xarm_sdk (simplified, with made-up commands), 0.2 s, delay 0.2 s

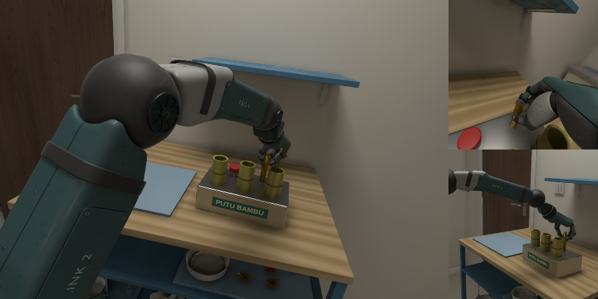R 746 -36 150, 26 33 -91, 83 -55 4, 13, tips 16 34 124, 25 63 125, 5 62 125. Camera 39 -225 458, 84 39 -37, 46 -88 12
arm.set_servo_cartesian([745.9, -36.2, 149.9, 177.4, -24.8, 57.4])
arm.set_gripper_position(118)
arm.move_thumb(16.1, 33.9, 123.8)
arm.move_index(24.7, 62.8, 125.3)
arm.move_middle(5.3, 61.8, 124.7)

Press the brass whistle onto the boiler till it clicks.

arm.set_servo_cartesian([746.3, -36.7, 135.8, 177.9, -24.5, 57.2])
arm.set_gripper_position(3)
arm.move_thumb(18.5, 59.2, 113.8)
arm.move_index(21.8, 48.0, 120.3)
arm.move_middle(5.1, 49.9, 119.8)
